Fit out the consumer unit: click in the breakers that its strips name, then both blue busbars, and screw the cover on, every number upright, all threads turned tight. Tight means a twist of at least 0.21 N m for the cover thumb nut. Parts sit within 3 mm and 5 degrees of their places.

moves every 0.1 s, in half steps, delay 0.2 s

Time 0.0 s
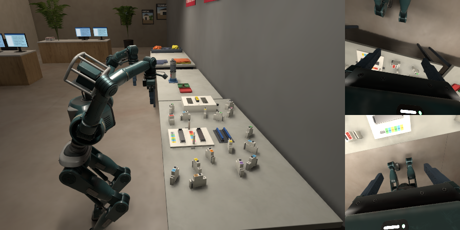C525 R465616549499600500514500401110e421576490 L433610614499600500486500599110e384582663

hold
R500498500 L500498500
R500490500e500490500 L500490500e500490500
R500478500e500478500 L500478500e500478500
R500468500e500466500 L500468500e500466500
R500460500e500460500 L500460500e500460500
R500452500e500456500 L500452500e501456498
R500448500e501456503 L500448500e502456497
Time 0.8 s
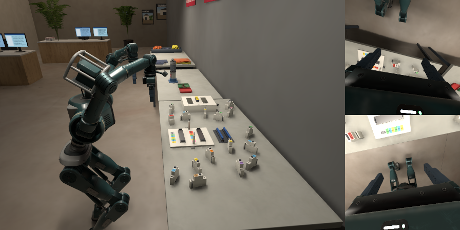C525 R465611549499600500514500401110e421570490 L433604614499600500486500599110e384576663

R500454500e499458502 L500454500e501458498
R500458500e500458500 L500458500e500458500
R500460500e500460500 L500460500e500458500
R500456500e500458500 L500456500e500458500
R500460500e500458500 L500460500e500458500
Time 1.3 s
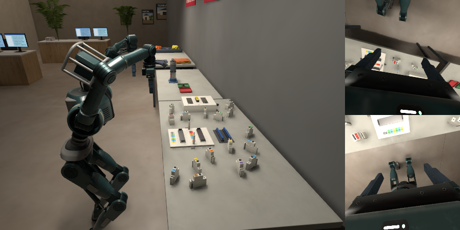C525 R465598549499600500514500401110e421559491 L433592614499600499486500599110e384564663

R500458500e500458500 L500458500e500458500
R500460500e501460498 L500460500e500460500
R500458500e500460500 L500458500e500460500
R500462500e500460500 L500462500e500460500
R500458500e500458500 L500460500e500458500
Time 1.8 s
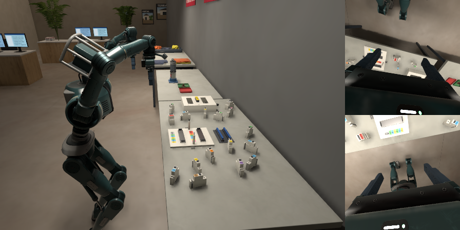C525 R465587549499600500514500401110e421548491 L433580614499600499486500599110e384553663

R500458500e500458500 L500458500e500458500
R500458500e500458500 L500458500e500458500
R500462500e500458500 L500460500e500458500
R500460500e500458500 L500460500e500458500
R500456500e500458500 L500458500e500458500
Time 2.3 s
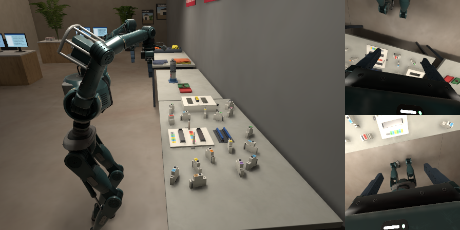C525 R465577549499600500514500401110e421539491 L433570614499600499486500599110e384544663

R500458500e500458500 L500458500e500458500
R500460500e500458500 L500460500e500460500
R500464500e501460498 L500464500e499460502
R500470500e502460497 L500472500e500462504
R500482500e502472497 L500480500e500472504
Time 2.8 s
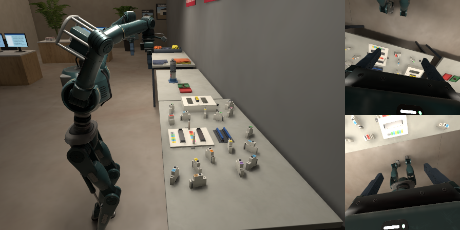C525 R465565549499600500514500401110e421525491 L433558613499600500486500599110e384531663

Re501488498
hold
hold
hold
R500498500
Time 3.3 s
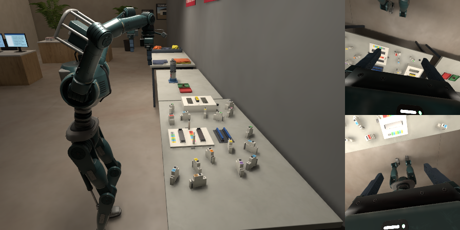C525 R465562549499600500514500401110e422522490 L433555614499600499486500599110e384527663

hold
Re516512493
Re533524485
Re539530482
Re539532486
Re540534489
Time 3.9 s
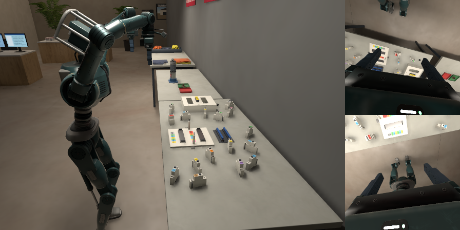C525 R465562549499600500514500401110e425524488 L433555614499600499486500599110e384527663

Re537534493
Re538536495
Re529528499
hold
hold
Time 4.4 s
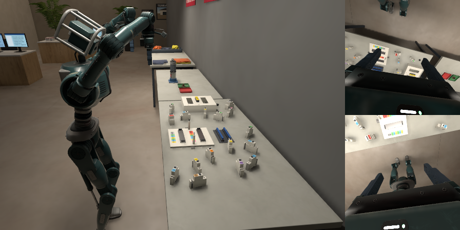C525 R465561549499600500514500401110e436535486 L433555613499600500486500599110e384527663

R501502498500500500460
R506516487500502500460e495500485
R511536471500506500460e489502468
R519558451500508500460e493516446
R526574436500510500500e501534434
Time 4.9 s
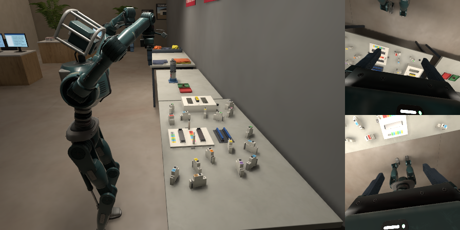C525 R466563548499600500513500401100e436535484 L433555614499600499486500599110e384527663

R529588426500512500500e502544428
R528592424500514500500e498548428
R531596420500514500500e495552431
R531594420500512500500e492554436
R529594422500512500500e490552444
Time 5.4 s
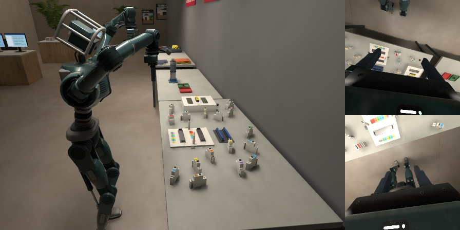C525 R473585529500600500502500400060e435547464 L433555613499600499486500599110e384527663

R529594422500514500500e488554448
R529592422498514499500e490560452
R531594420498512499500e488558455
R531594423500512500500e485550463
R531594423500514500500e486542470
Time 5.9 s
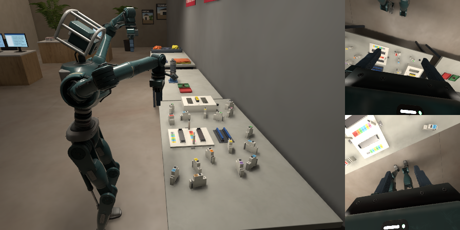C525 R480608510500600500491500400060e433559452 L433555614499600499486500599110e384528663

R529592422498514499500
R531594420498514499500
R531596420500512500500
R531594420500512500500
R529592422499514497500
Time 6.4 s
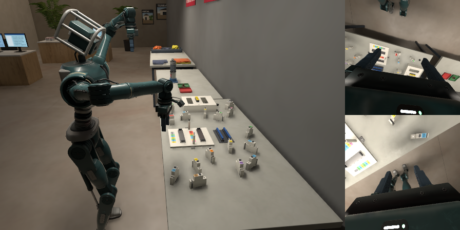C525 R490636487499600500477500403060e429573443 L433555613499600499486500599110e384527663

R528590424499514497500
R526582431498512499500
R522570441498510499500e512520507
R517554461e515516509
R509538477500502500500e512514507
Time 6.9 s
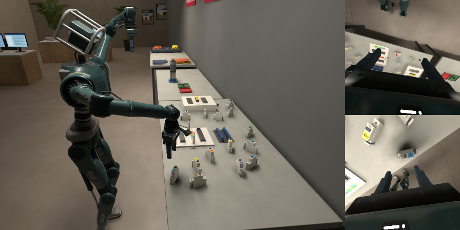C525 R497660467500600500466500406060e430582443 L433555613499600499486500599110e384527663

R504520490e507508504
hold
hold
hold
R503520502
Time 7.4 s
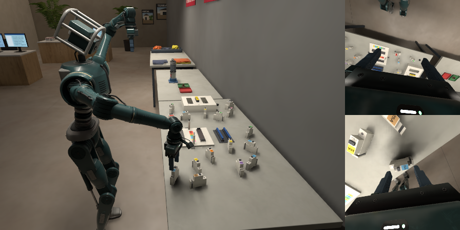C525 R499667463500600500465500406060e432584444 L433555613499600500486500599110e384527664

R505542503503502499500
R503550502
R502542501500500500472
R500526500
R500512500
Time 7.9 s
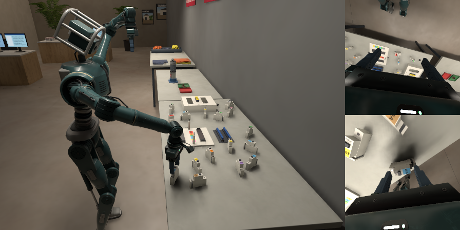C525 R500675463500600501464501407060e435587446 L433555613499600499486500599110e384527664

R500504500
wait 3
L500500500
hold
hold
R499478502
R501452503500504500500
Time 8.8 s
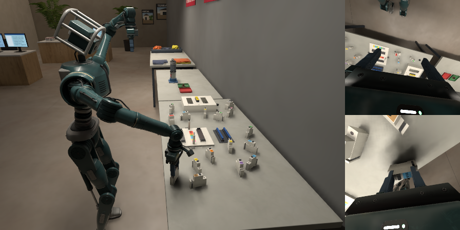C525 R500678463500600501464500407043e435588446 L432555613499600500486500599110e384527664

R504422512501516498500
R505406526500534500500e493462496
R506414544500560500500e501458506
R510432560502582501500
R511456570502594501500
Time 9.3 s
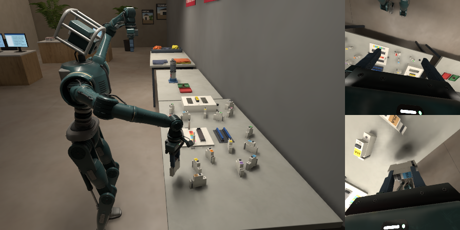C525 R500661467500600500448501414043e433580445 L432555613499600500486500599110e384527663

R511478570500594500500
R511492570500596500500
R511496570502598501500e534482540
R511498573502600501500
R512498571500598500500
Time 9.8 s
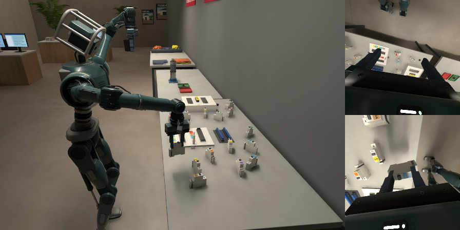C525 R503653485500600501401500483043e440575453 L433555613499600500486500599110e384527663

R510498572500598500500
R510498572500598500500
R511498570500598500500e525504539
R511498570500598500500
R511498570502598501500
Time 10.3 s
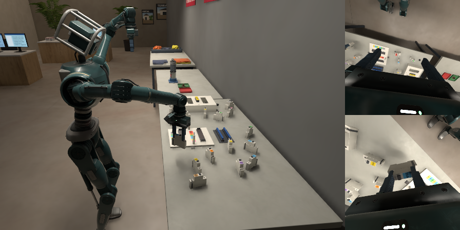C525 R506652504499600501425499566043e448574464 L433555613499600500486500599110e384527663

R512498571501598498500
R511498570500598500500
R510498572500598500500
R511498570502598501500e519488564
R511498570502598501500e519490568
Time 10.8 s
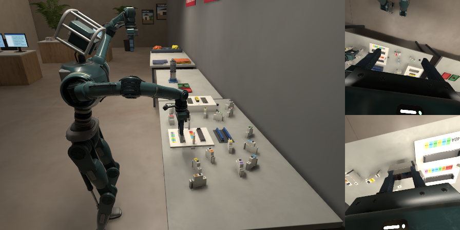C525 R509652523499600501506499600043e455573478 L433555613499600500486500599110e384527663

R511496570500598500500
R510498572500598500500
R511498570501596498500e513512560
R510498567500592500500e509518557
R508498552500576500500
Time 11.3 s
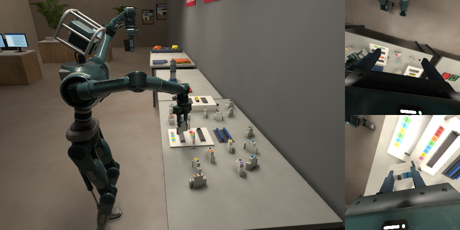C525 R511652542500600502582499557043e458573496 L433555613499600500486500599110e384527663

R506500539500558500500
R504500521501530498500
hold
R500498500502502501500
hold
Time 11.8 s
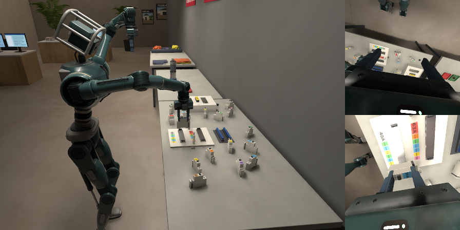C525 R513652553501600501600499509043e459575504 L433555614499600500486500599110e384527663

hold
R497504501
R494510499497500501500
R494518499
R497524501
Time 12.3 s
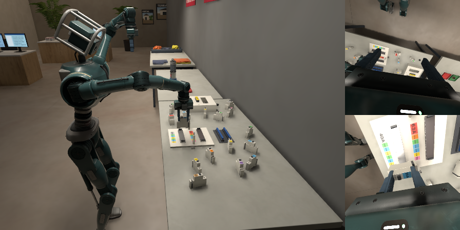C525 R513652553500600502600500509043e459575504 L433555614499600499486500599110e384527663

R500540500
R500552500
R500552500
R500540500
R500528500
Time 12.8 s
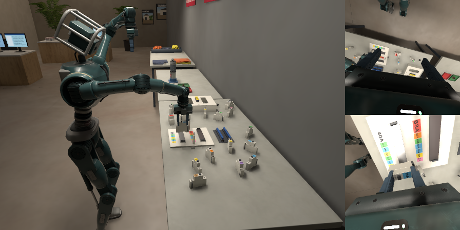C525 R512662553499600501600500508043e460581506 L433555613499600500486500599110e384527663

R500516500
R500508500
hold
hold
hold
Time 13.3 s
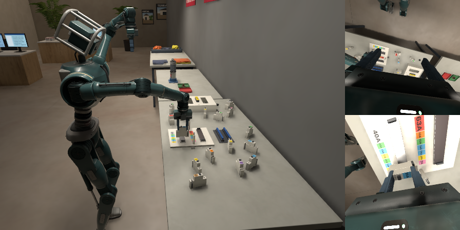C525 R512668553500600501600500508043e460584507 L433555613499600500486500599110e384527663

R500506500
R500516500
R500520500
R500520500
R500524500
R500528500
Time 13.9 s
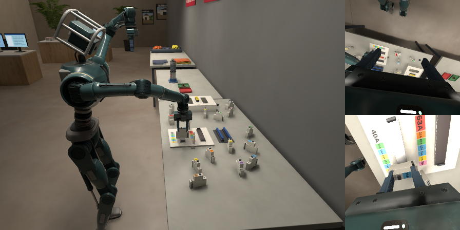C525 R512670553500600501600500508043e460586507 L433555613499600500486500599110e384527663

R500530500
R500532500
R500534500
R498530499
R498514499e501512487
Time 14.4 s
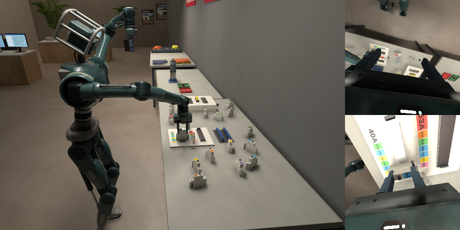C525 R512674553500600501600500508043e460590509 L431555613500600500486500599110e384527663

R500496500e501502484
R500492500e501494494
hold
hold
hold
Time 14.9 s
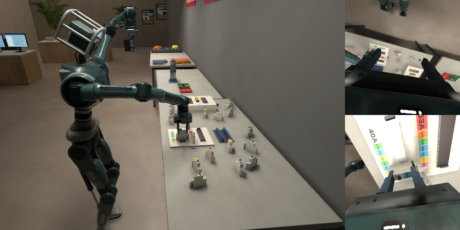C525 R512674553500600501600500508043e460590507 L433555614499600500486500599110e384528663

R500492500500498500515
hold
R497494501500500500500
R497502501
R500500500
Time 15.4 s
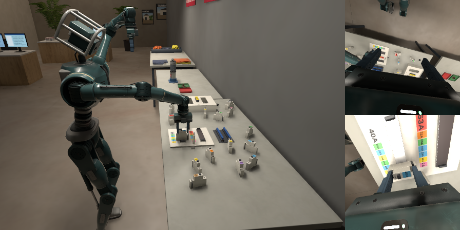C525 R512673553500600501600500509058e460589507 L432555613499600500486500599110e384528663

R500486500
R500470500
R500458500
R500454500
R500458500
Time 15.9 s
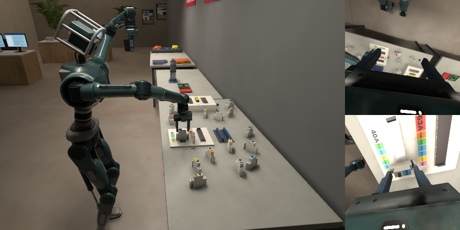C525 R512670553500600501600500509058e460587506 L433555613499600500486500599110e384528663

R500468500
R498484499
hold
hold
hold
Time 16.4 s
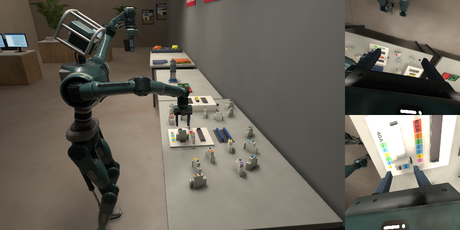C525 R512660553500600501600500509058e460581504 L432555614499600499486500599110e384528663

B503500500
B510498499
B521496498
B532494497
B543493496
B551491495
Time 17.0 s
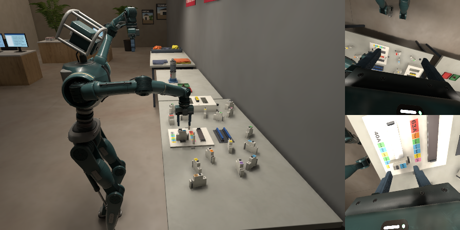C525 R518660552500600501600500509058e468581504 L438555613500600499486500599110e393528663

B557490494
B562489494
B566488494
B567488494
B565488494
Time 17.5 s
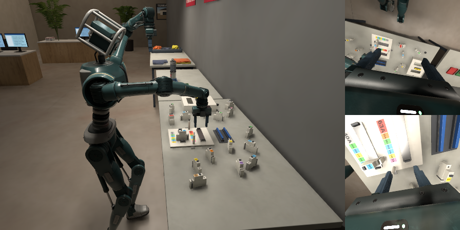C525 R547660548500600501600500507058e498581500 L469555610499600500488500599110e426528661

B562489494
B557489494
B549491495
B542492496
B532495497
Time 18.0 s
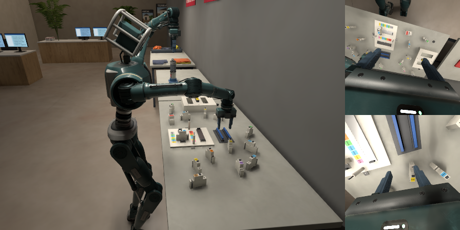C525 R581661542500600501600500504058e529581495 L505555606499600500490500600110e461528658

B522496498
B510498499
hold
hold
hold
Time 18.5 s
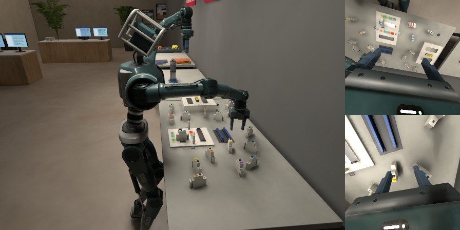C525 R594661540499600501600501503058e539581494 L518555604499600500491500600110e472528657

hold
hold
hold
hold
hold
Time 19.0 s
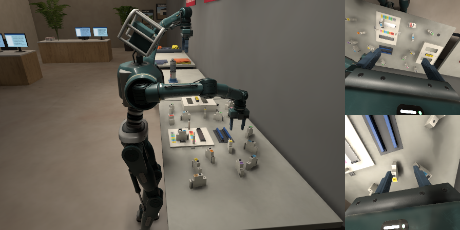C525 R594661540500600501600500504058e539581494 L517555604499600500491500600110e472528657

R504502486500472500500
R506504471500442500500
R506504459500418500500
R507504455500406500500
R509506451499400502500
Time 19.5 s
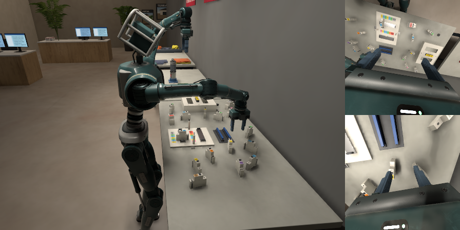C525 R594661536500600501595500531058e539582490 L517555604499600500491500600110e472528657

R509506451499398502500
R509506451500398500500
R509504451500398500500
R507506450500396500500
R509504451500398500500
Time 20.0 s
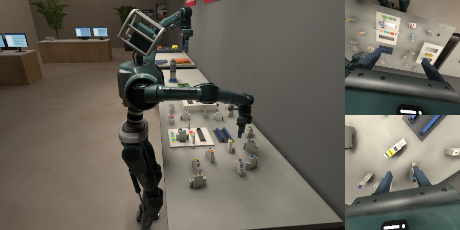C525 R597662523499600501533500595058e538585482 L517555604499600500491500600110e472528657

R509504451500400500500
R511504452500398500500
R509506451500398500500
R510506450500396500500
R509506451500398500500
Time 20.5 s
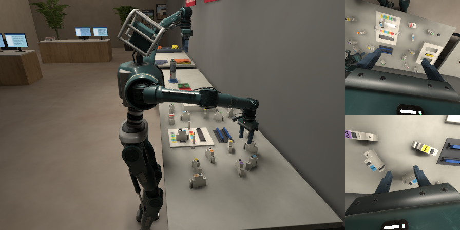C525 R599663510499600500443499582058e536588475 L517555604499600500491500600110e472528657

R509506451500398500500e497502486
R509504451500398500500e497502486
R510504450500396500500
R509506451500400500500
R510506454500402500500
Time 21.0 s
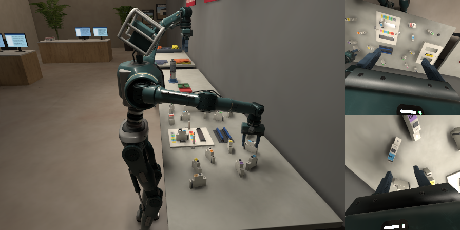C525 R602665497500600500400500503058e534590470 L517555604499600499491500600110e472528657

R506512464499422502500
R504516474500446500500
R503510488500472500500
hold
hold
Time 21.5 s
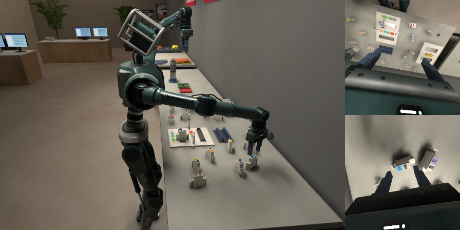C525 R604668487500600500421500438058e533593469 L517555604499600500491500600110e472527657

R499500502500500500500
hold
R500504500
R500520500
R500540500
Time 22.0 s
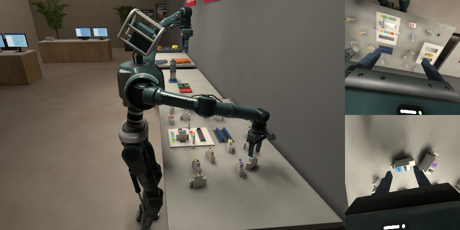C525 R603668487499600500422500437058e533593469 L517555604499600500491500600110e472527657

R500546500
R499542502500498500474
R499528502
R500514500
hold
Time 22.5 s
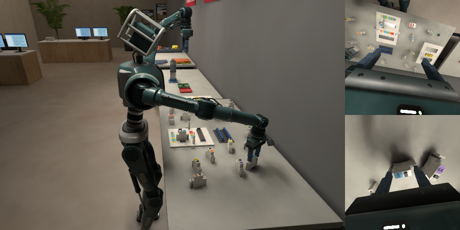C525 R603677487499600500423500436052e534599472 L517555604499600500491500600110e472527657

hold
hold
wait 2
R499478502
R498452503500502500500
R494422510500504500500
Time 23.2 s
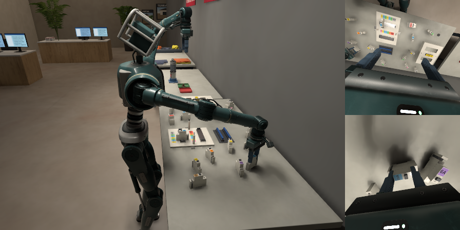C525 R603677488499600500423500436043e534599471 L517555604499600500491500600110e472527657

R483406524500506500500
R462408550500510500500
R445428574502516501500e488444474
R433456590502520501500
R426480597500522500500
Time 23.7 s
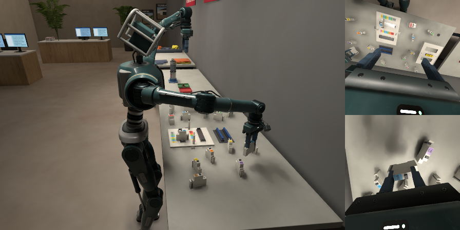C525 R596656498500600500418500443043e531584463 L517555604499600500491500600110e472528657

R424494601500522500500
R423498605502522501500
R421498604502524501500
R421498604502524501500e515482540
R425498602502522501500
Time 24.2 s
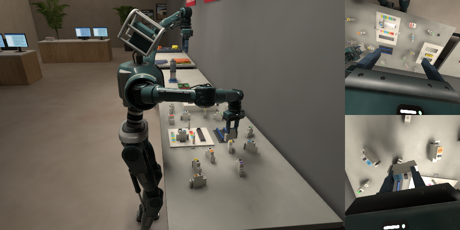C525 R575653524500600500408500461043e532579466 L517555604499600500491500600110e472528657

R423498603502522501500
R424496601500524500500
R427498599500522500500
R433498590502520501500
R442498575502518501500
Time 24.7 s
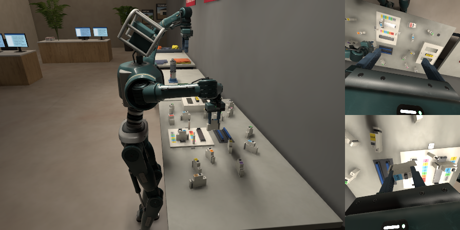C525 R555652551500600500402500480043e537576481 L517555604499600500491500600110e472528657

R455498557502514501500
R470500540500508500500
R486500519500504500500
hold
R500498500
